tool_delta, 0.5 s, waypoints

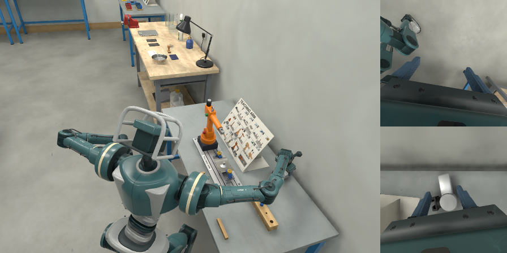R 618 1123 1038, 34 88 32, 54 9 -84, 62. L -346 1232 1135, 0 100 0, -36 0 93, 110. Base. Camera 1956, 3 62 78, 100 -5 0

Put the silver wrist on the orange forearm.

R504501507496499499490 L500500501 B500500500
